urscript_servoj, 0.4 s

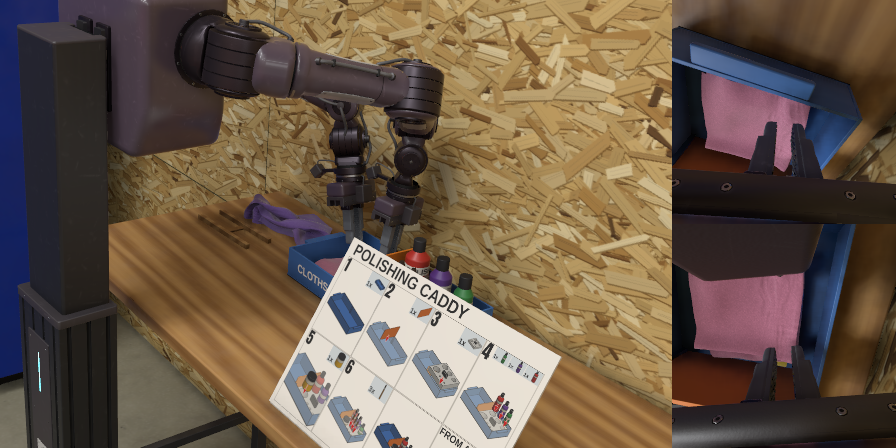R joints 81 30 -109 72 -69 6 37, 513 -185 76, -12 4 -99, 99 11 -12, 14. L joints 72 1 -98 57 -61 3 62, 502 -94 75, -7 -30 -95, 99 11 -11, 14. Torso joints 876. Base. Camera -740 -1331 846, 64 66 -39, 74 -66 8
servoj([1.4189, 0.5152, -1.9058, 1.2615, -1.1964, 0.1075, 0.6530]) # right
rq_move(222) # right
servoj([1.2650, 0.0208, -1.7164, 0.9983, -1.0684, 0.0555, 1.0845]) # left
rq_move(223) # left
set_torso([0.876])
set_base([0.000, 0.000, 0.0000])

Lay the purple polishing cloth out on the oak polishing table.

servoj([1.4768, 0.6059, -1.8632, 1.4343, -1.2273, 0.0523, 0.7211]) # right
servoj([1.3387, 0.0582, -1.6992, 1.1507, -1.1496, -0.0111, 1.1866]) # left
set_base([0.000, 0.000, 0.0002])
